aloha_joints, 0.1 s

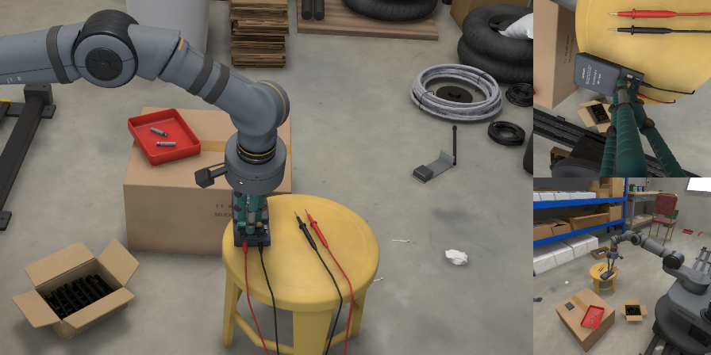R joints 1 -2 70 50 -5 73 -94, 711 75 311, -3 24 -97, 92 -38 -12, 17. Torso joints 244. Base. Camera 736 -974 1243, 0 78 -62, 100 4 5
[0.020, -0.036, 1.228, 0.866, -0.086, 1.277, -1.633, 0.13, 0.244, 0.000, 0.000, 0.000]

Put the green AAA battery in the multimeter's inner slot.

[0.019, -0.036, 1.233, 0.852, -0.090, 1.287, -1.632, 0.07, 0.244, 0.000, 0.000, 0.000]
